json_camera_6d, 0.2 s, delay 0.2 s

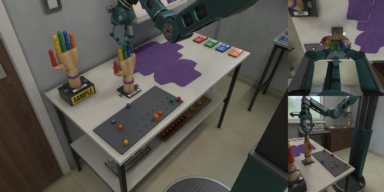R -90 -247 1024, 1 75 66, 97 -18 19, 19, tips 0 -18 152, 15 9 152, -15 9 152. Base. Camera 790, -1 -75 -66
{"arm": {"position": [-0.090, -0.247, 1.024], "rotation": [-0.258, -0.640, 0.724, 0.966, -0.177, 0.187], "gripper": 0.019, "thumb": [0.000, -0.018, 0.152], "index": [0.015, 0.009, 0.152], "middle": [-0.015, 0.009, 0.152]}, "base": [0.000, 0.000, 0.000]}

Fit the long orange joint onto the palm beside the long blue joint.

{"arm": {"position": [-0.044, -0.207, 0.988], "rotation": [-0.301, -0.627, 0.719, 0.954, -0.202, 0.223], "gripper": 0.030, "thumb": [0.000, -0.024, 0.152], "index": [0.021, 0.012, 0.152], "middle": [-0.020, 0.011, 0.152]}, "base": [0.000, 0.000, 0.000]}
